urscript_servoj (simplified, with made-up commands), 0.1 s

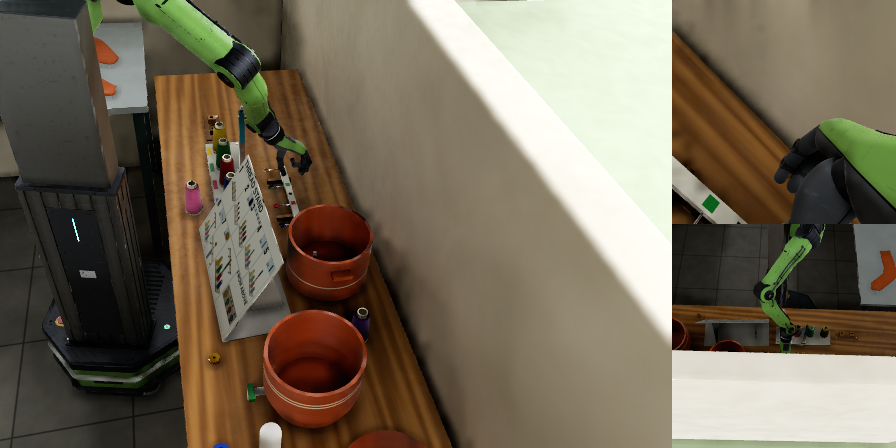R joints -54 56 86 -43 111, 91 -597 113, -16 -5 -99, 32 -95 0, 40, tips 15 19 125, 24 75 125, 6 74 125, -10 40 66. Torso joints 904. Camera -1407 -622 1316, 72 -6 -69, 0 -100 9
servoj([-0.9440, 0.9775, 1.4993, -0.7576, 1.9439])
rq_move(148)
set_thumb([0.015, 0.019, 0.125])
set_index([0.024, 0.075, 0.125])
set_middle([0.006, 0.074, 0.125])
set_ring([-0.010, 0.040, 0.066])
set_torso([0.904])

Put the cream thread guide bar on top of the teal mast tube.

servoj([-0.9256, 0.9602, 1.4891, -0.8020, 1.9594])
rq_move(149)
set_index([0.024, 0.074, 0.125])
